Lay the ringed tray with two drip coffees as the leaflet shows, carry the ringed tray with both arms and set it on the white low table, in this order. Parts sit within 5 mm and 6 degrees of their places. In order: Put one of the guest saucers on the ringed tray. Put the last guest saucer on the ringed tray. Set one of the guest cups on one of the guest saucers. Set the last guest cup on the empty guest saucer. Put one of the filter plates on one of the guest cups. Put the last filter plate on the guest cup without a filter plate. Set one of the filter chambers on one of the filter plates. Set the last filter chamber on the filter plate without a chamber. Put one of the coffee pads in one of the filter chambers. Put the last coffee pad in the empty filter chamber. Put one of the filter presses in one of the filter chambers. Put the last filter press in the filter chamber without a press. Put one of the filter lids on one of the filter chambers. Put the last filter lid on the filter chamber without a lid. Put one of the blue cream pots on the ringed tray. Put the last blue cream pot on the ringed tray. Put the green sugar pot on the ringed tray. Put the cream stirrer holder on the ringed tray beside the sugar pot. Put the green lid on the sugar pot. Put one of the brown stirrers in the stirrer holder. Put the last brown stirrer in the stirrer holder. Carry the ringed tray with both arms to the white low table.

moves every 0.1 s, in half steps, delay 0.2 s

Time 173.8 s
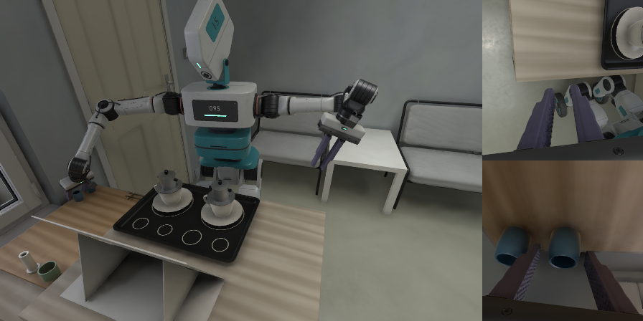C530 R288686496449580530450500414065e337590537 L564609432467594506407466516024e604575495

R500500500
hold
R498500501500500500460
R500500500500500500460
R500500500500500500460
R500500500500500500460
R500500500500500500460
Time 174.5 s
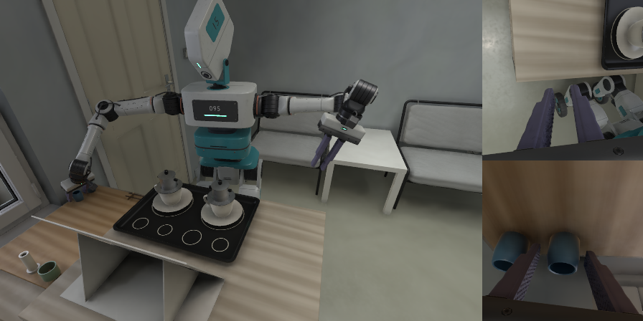C530 R288687496449581530450500414051e337590536 L564609433467594506407466516024e604575495

R500500500500500500490
R500500500500500500490
R500500500500500500490
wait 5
R502472499
R508444493500496500500
R532440471500480500500
R555448450502464499500
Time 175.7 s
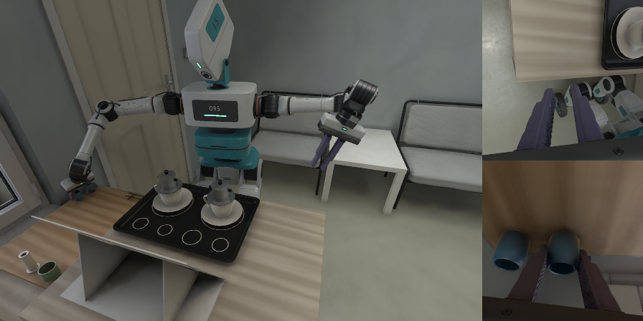C530 R289683496449581529450500413041e337588540 L564609432467594506407466516024e604575495

R569450438502456499500
R572452436500454500500
R574454435500452500500
R575454432500452500500
R575452432500454500500
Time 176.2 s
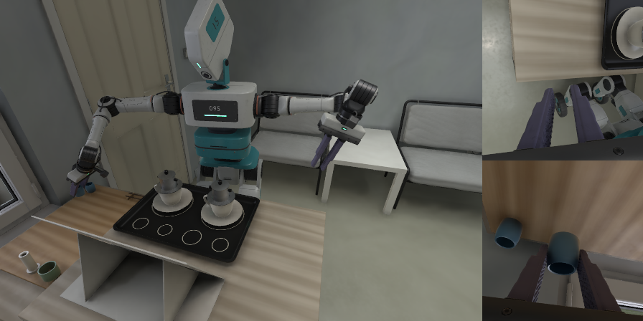C530 R305668481441581509485500401041e337587545 L564609433467594506407466516024e604575495

R576452434499452498500
R579454435499452498500
R579454435500452500500e502486483
R579452432500452500500e504482478
R580452434499454498500e503484476
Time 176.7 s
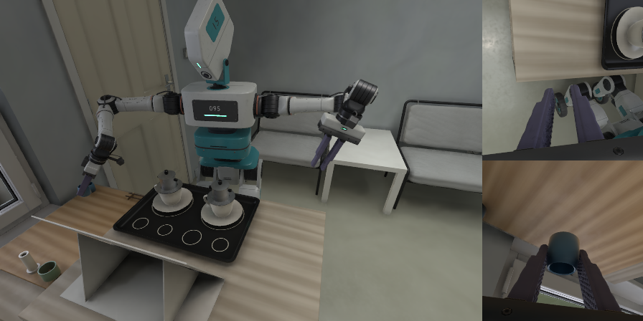C530 R327655463444581482531500405041e337584543 L564609433467594506407466516024e604575495

R580454437502454499500e502486474
R581452436500452500500e504482473
R581454436499452498500
R582454438499452498500
R586460440500452500500
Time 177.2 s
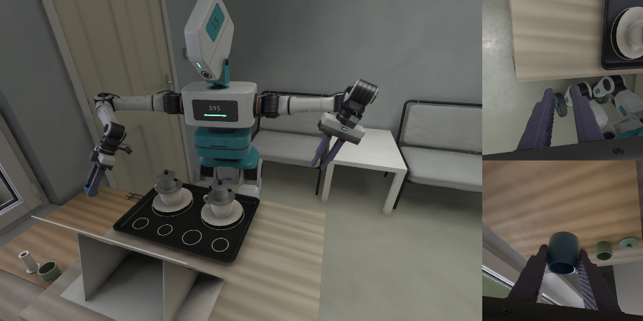C530 R349642445458581459570500428041e338580535 L564609433467594506407466516024e604575495

R590468443500452500500
R591476446499452498500
R594484452499452498500e513486461
R598494454499452498500e516486457
R602502457499452498500e518490454
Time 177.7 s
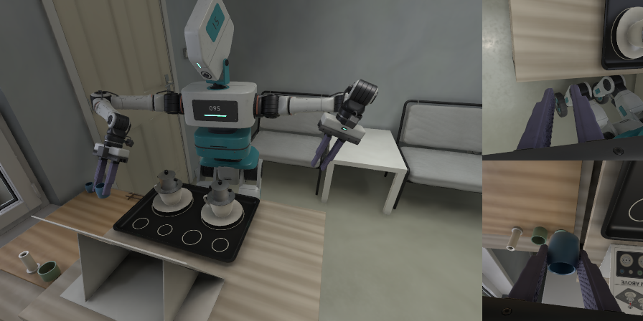C530 R374633429481581445594500467041e341575524 L564609432467594506407466516024e604575495

R604510462499452498500e520494453
R605514464499454498500e523496449
R606518465499454498500e524502448
R607518467499452498500e530504445
R607518467499452498500e535504443
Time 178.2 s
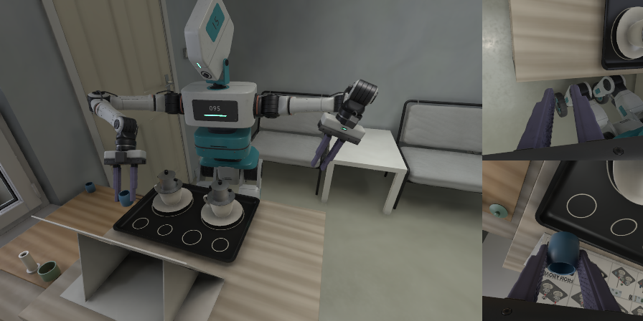C530 R403635418507581442599500512041e347573510 L564609433467594506407467516024e604575495

R607516467498452501500
R606518468498452501500
R606520470499452498500
R604518469499452498500
R604518469499454498500
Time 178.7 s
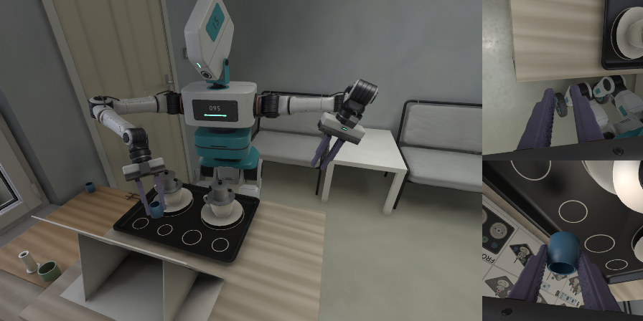C530 R432640409532581451583500555041e359576492 L564609432467594506407467516024e604575495

R605518471500454500500
R603518472498452501500
R602518470497452499500
R595518474499456498500
R558510485498474501500
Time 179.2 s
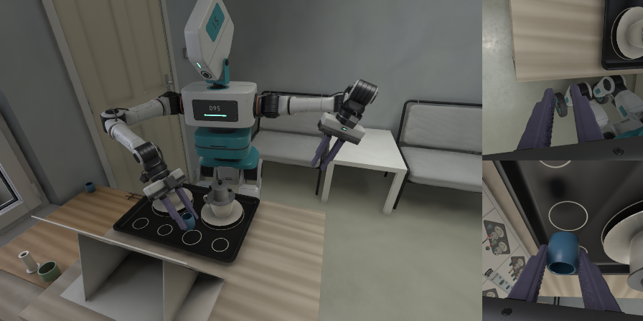C530 R462645400551581471550499587041e382586476 L564609432467594506407467516024e604575495

R518502495498492501500
hold
hold
hold
hold
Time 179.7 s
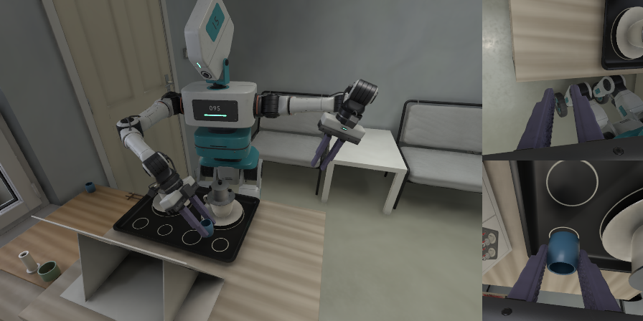C530 R472646398555581480535499594041e391589472 L564609433467594506407466516024e604575495

R517512493
R536524487
R547530486498500501500
R543530486
R528526489
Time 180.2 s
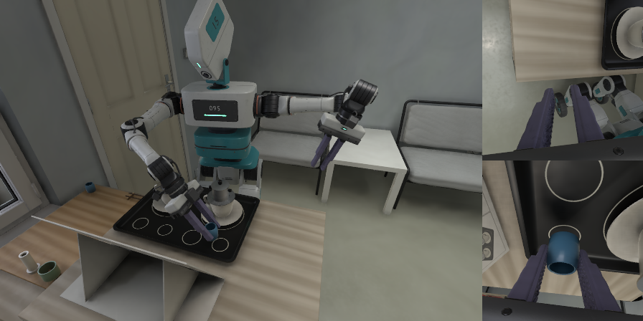C530 R479651396555581480535500594041e398591471 L564609432467594506407466516024e604575495

R513524495
R504518498
R499512498
R500506500
hold
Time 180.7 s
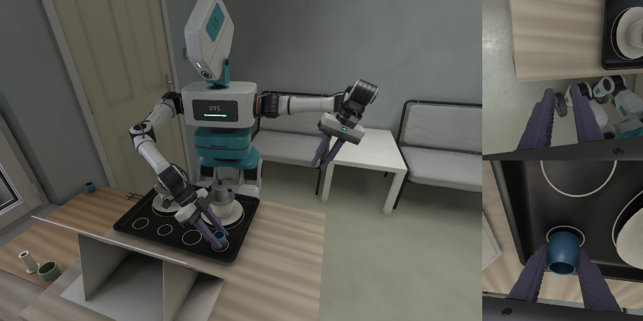C530 R482657394555581479535500594041e403595470 L564609432467594506407466516024e604575495

hold
R501502502500500500515
hold
hold
hold
hold
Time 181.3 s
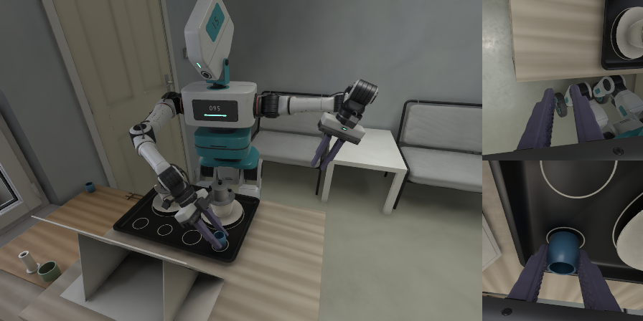C530 R482657394555581479535501594041e403595470 L564609433467594506407466516024e604575495

hold
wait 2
R499464498
R499430498
R496412500500502500500
R488418504500506500500
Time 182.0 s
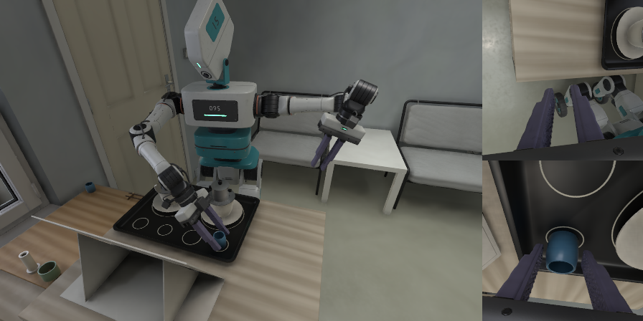C530 R482652394555581479535501594056e402591470 L564609432467594506407466516024e604575495

R459446513501522502500e440450514
R426478524501540502508e404448529
R406494532503550501500e396452540
R399498536503554501500
R396500538503556501500
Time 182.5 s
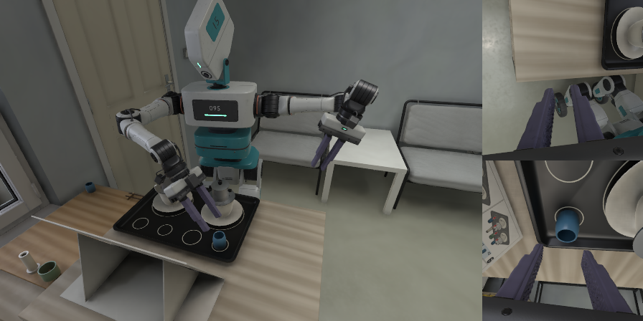C530 R471637398548581467555501583056e384577476 L564609433467594506407466516024e604575495

R395504541504558500500
R394502539504558500500
R392502540503558501500
R390502541504558503500e457476546
R390502541505558502500e464480542
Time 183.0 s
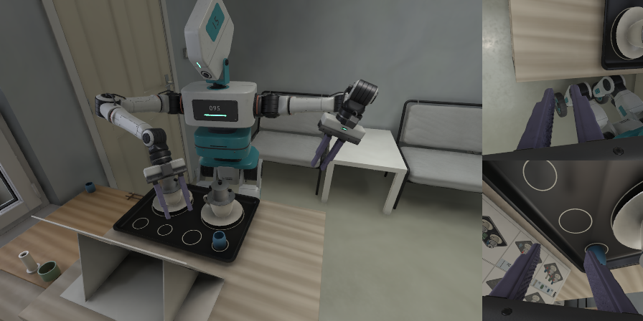C530 R441637408525582448590500543064e365567490 L564609433467594506407466516024e604575495

R391502543505558502500e466490539
R389504544505560502500e470494537
R389502544505560502500e472496536
R390502545504558503500e473500535
R390504548503560501500e475502534
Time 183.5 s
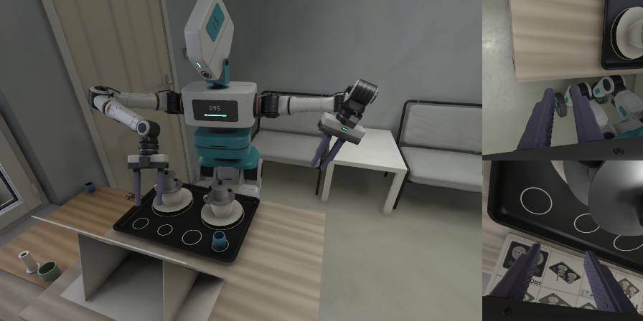C530 R411637420494583445599499489064e355565501 L564609433467594506407466516024e604575495

R391506552504560500500e477504533
R395508554504558500500e480506531
R399514557504560500500e480510531
R402518562504560500500e482510530
R406522566503558501500
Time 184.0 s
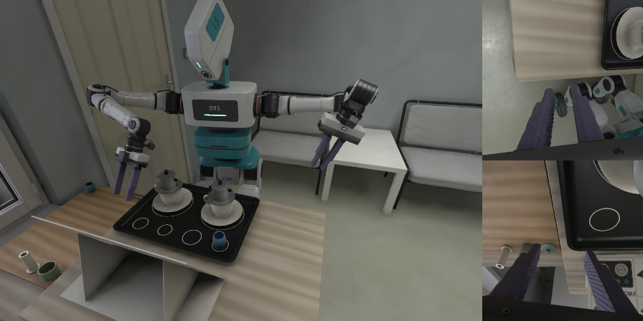C530 R382639434468585458579499438064e347566512 L564609433467594506407466516024e604575495

R410526569503558501500
R414532572504558500500
R417532574504558498500
R418532576502558499500
R420534575502558499500
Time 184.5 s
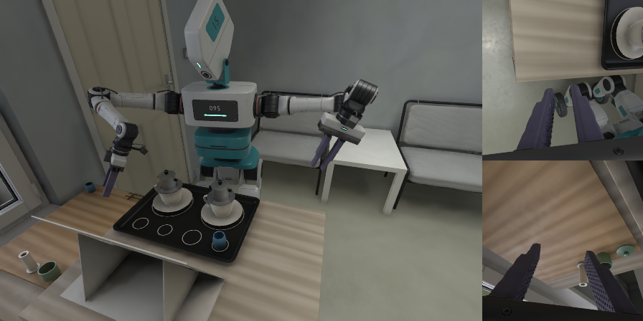C530 R357646453452586483534500406064e342572523 L564609432467594506407466516024e604575495

R420534575502558499500e489518538
R422534574502558499500
R423532573500558500500
R424534575500558500500
R424532575500558500500
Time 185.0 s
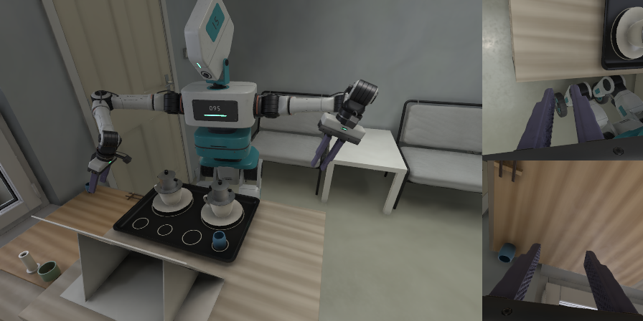C530 R335655474452587511478500402064e338579535 L564609433467594506407466516024e604575495

R425532572499556498500
R427534571499556498500
R427534571500556500500
R427532571500556500500
R429532570498558501500
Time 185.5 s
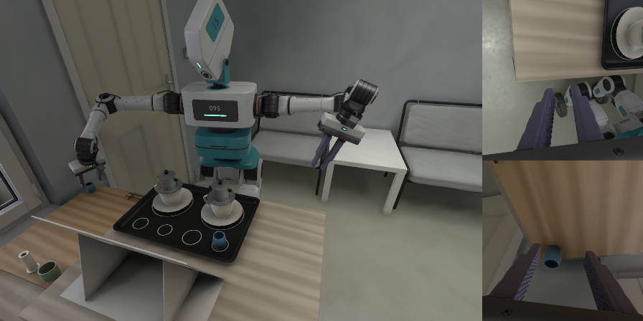C530 R314665494467588534430501429064e337584544 L564609433467594506407466516024e604575495

R430532567498556501500
R453520543498536501500
R483506514
hold
hold
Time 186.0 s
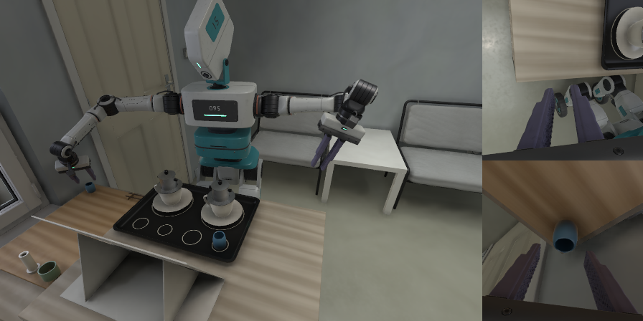C530 R298672510485588544406501467064e337586544 L564609433467594506407466516024e604575495

R493520517500500500500
R488538532
R491542525
R497538511
R499536503
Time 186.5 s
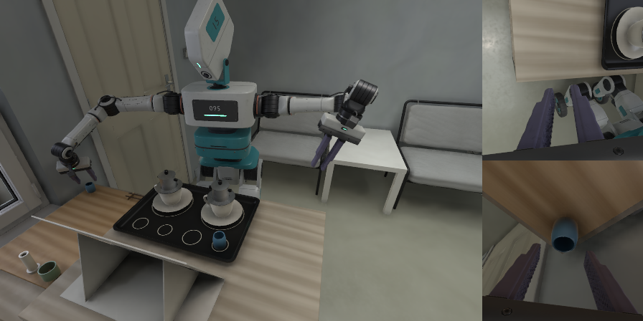C530 R296677514485588544406500467064e337587546 L564609433467594506407466516024e604575495

R499536498
R499530498
R502520499
R501510502
hold
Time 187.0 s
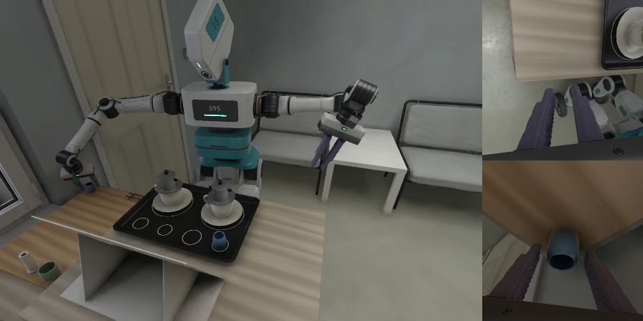C530 R296687515485588544406500466064e337588541 L564609432467594506407466516024e604575495

hold
hold
R499500498501500502460
R500500500501500502460
R500500500500500500460
hold
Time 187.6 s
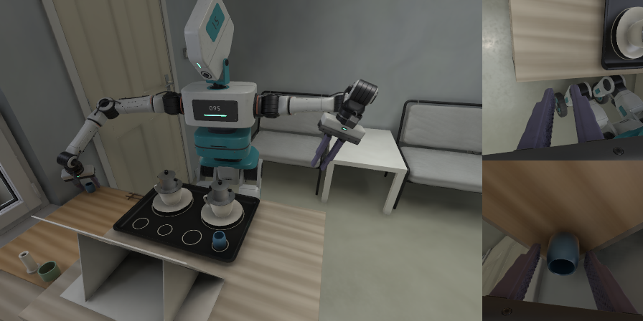C530 R296687515484588545406500466064e337588541 L564609433467594506407466516024e604575495

hold
R502500499500500500460
R500500500500500500490
R500500500500500500490
R500500500500500500490
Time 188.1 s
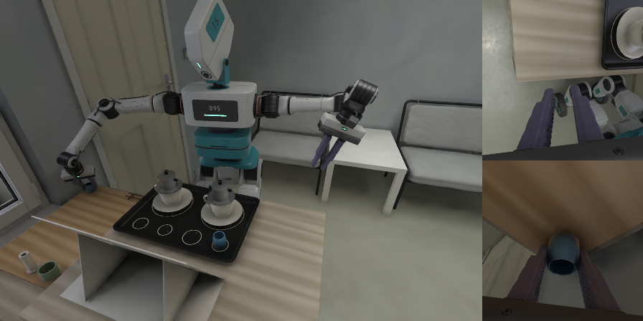C530 R296687515484588544406500466042e337588541 L564609433467594506407466516024e604575495

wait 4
R502472499
R505446493500498500500
R525440471500494500500
R544446447502488499500
R554450432502484499500
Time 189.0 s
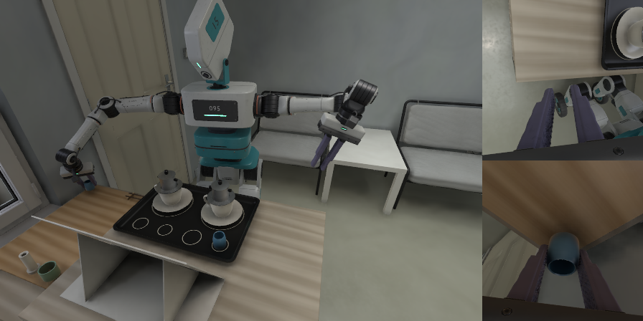C530 R297680513483588544406500465042e337587545 L564609433467594506407466516024e604575495

R557452428502484499500
R559452428500484500500
R559452428500484500500
R557452428502484499500
R558452426501486497500
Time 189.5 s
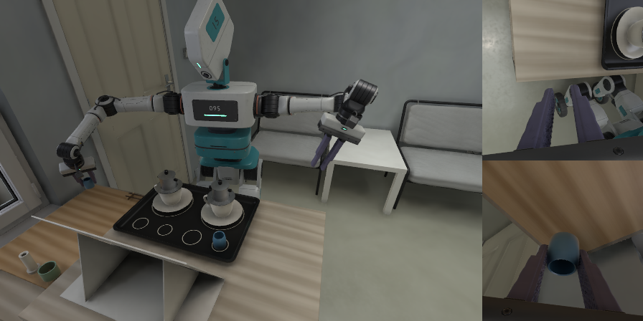C530 R312666494477588541413499451042e337584537 L564609432467594506407466516024e604575495

R558452426499486498500
R557450428500484500500
R557452428500484500500
R560454429500484500500
R562460430500484500500
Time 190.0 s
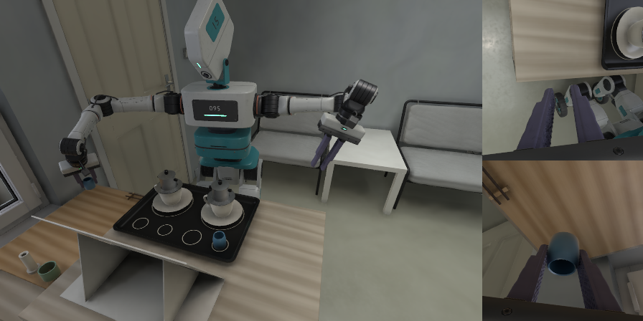C530 R328652474471588537421500439042e341579521 L564609433467594506407467516024e604575495

R566466433500484500500
R570474435500484500500
R573480438500484500500e544468438
R580488441499484498500e546470441
R583494444499484498500e547488443
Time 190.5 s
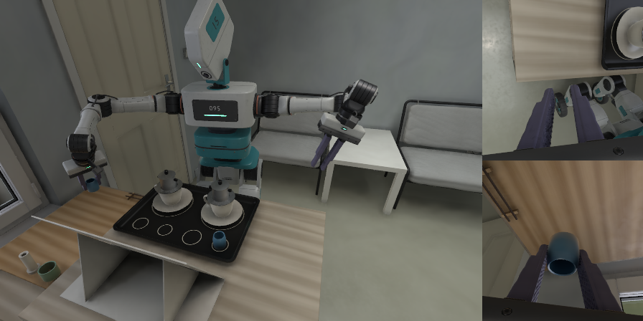C530 R347643455466588533431500427042e351573503 L564609433467594506407467516024e604575495

R585504447499484498500e549496444
R588508448500484500500e559484445
R592510451500484500500e565484447
R591510449497484499500
R591510449497484499500
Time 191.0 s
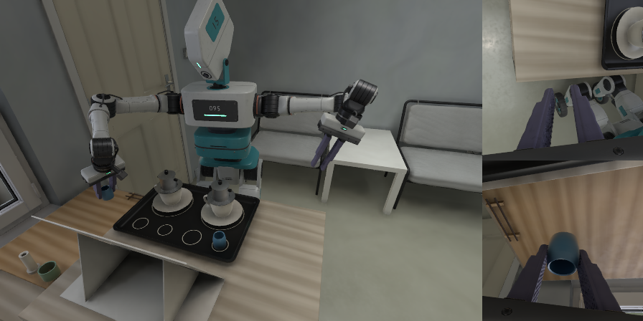C530 R370643440461588527443501417042e367569487 L564609432467594506407467516024e604575495

R592510451500484500500
R592510451500482500500
R592510448499482498500
R592510448497484499500
R585510455498486501500
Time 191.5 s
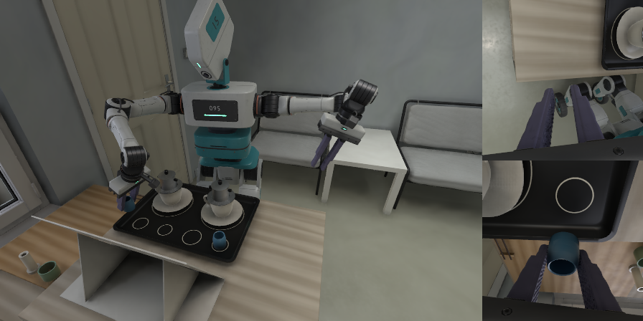C530 R396645426458588521457501410042e389573474 L564609432467594506407467516024e604575495

R551506473498490501500
R515502490
R499500498
hold
R496502502
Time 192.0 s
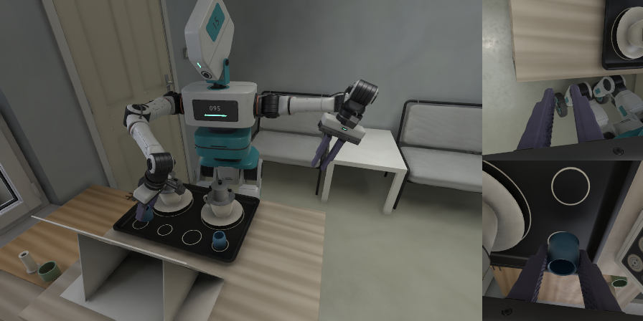C530 R410647418456588516465500406042e401576470 L564609433467594506407466516024e604575495

R475516509
R455530517
R455538517501500497500
R466536514
R481528508
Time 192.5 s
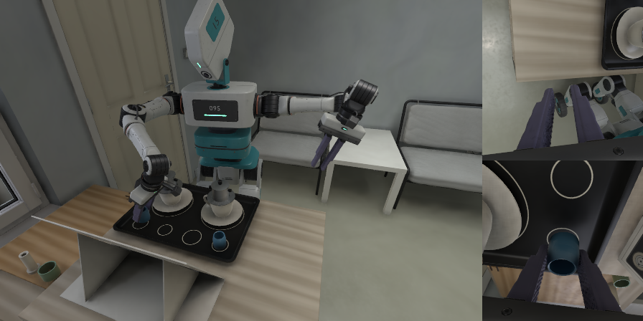C530 R404652421456588516465500406042e393577472 L564609432467594506407466516024e604575495

R495518503
R500508500
hold
hold
R500502500500500500514
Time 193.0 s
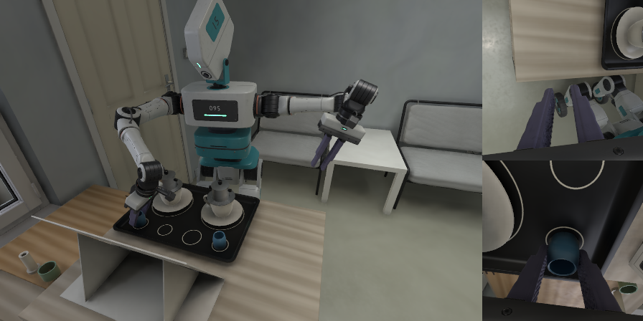C530 R401657422456589516465500406042e391579473 L564609433467594506407466516024e604575495

hold
hold
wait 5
R500464500
R499428498
R497414499500498500500
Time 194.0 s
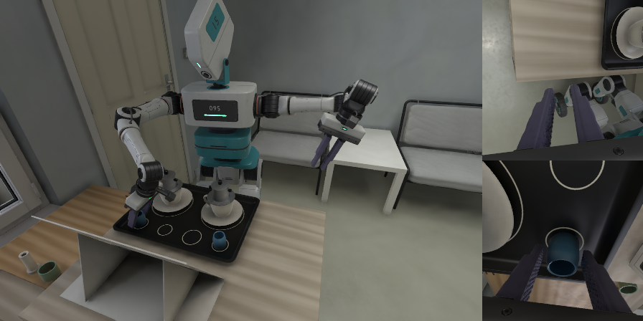C530 R401657422456588517465501406056e391577473 L564609432467594506407466516024e604575495

R488424502501494502500
R455464501503480505500
R420510500503466510518
R400536499501458511500
R397542499501456511500
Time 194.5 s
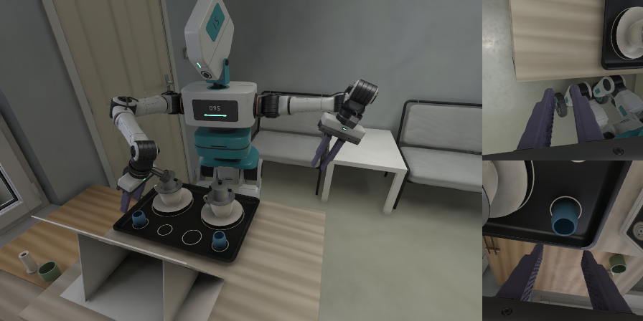C530 R394640422453587512476500403056e383569477 L564609433467594506407466516024e604575495

R399542493501456511500
R403544484499456512500e443506538
R407544475497454511500e449506536
R411542466497454511500
R416542454497456511500e456534533
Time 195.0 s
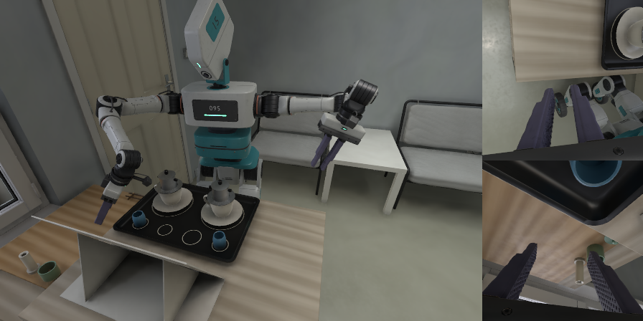C530 R366652420443581490518500402074e366571487 L564609432467594506407466516024e604575495

R421542442494456510500e462544527
R423542433493454508500
R426542426493454508500
R428542425491454509500
R434540431490458507500e488550511 Le500500500
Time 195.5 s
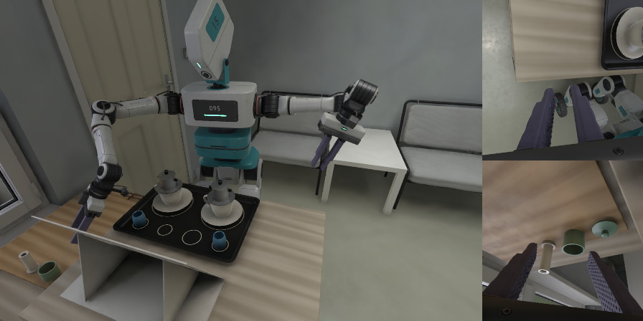C530 R343664405446575462558501419074e357581494 L564609433467594506407466516024e604575495

R458524457493474504500e493536508
Re497512504
hold
hold
hold
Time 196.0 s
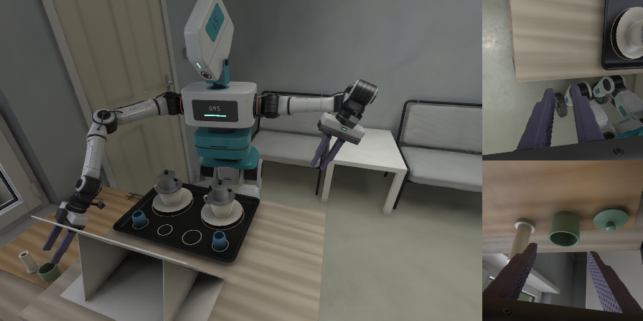C530 R332671393454571446576500435074e356588495 L564609432467594506407466516024e604575495

hold
R483516482
R470534466
R477540469
R486536483
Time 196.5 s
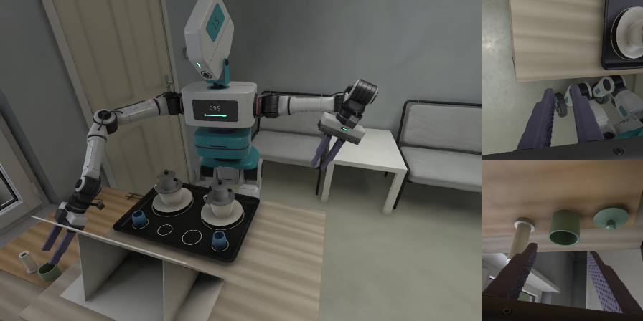C530 R330673390454571447576500435074e359592492 L564609433467594506407466516024e604575495

R493536492
R498538496
R499530498
R500520500
R502510499
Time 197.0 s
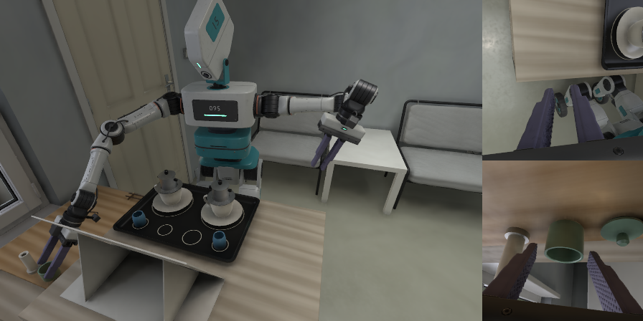C530 R327684387454571447576500435074e365600488 L564609432467594506407466516024e604575495

hold
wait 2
R500500500500500500460
R500500500500500500460
R500500500500500500460
hold
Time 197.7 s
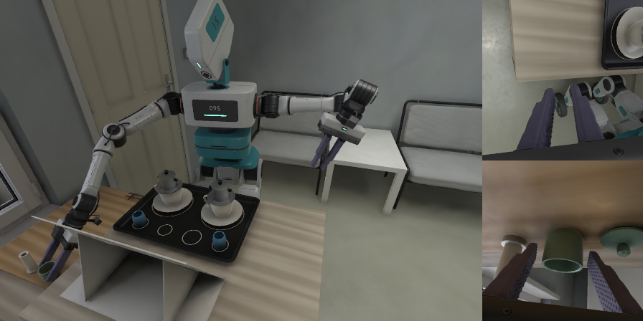C530 R327686387454571446576500435074e365601488 L564609433467594506407466516024e604575495

R500500500500500500460
R498500501500500500490
R498500501500500500490
R498500501500500500490
R500500500
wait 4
R503472501500498500500
R507442505500496500500
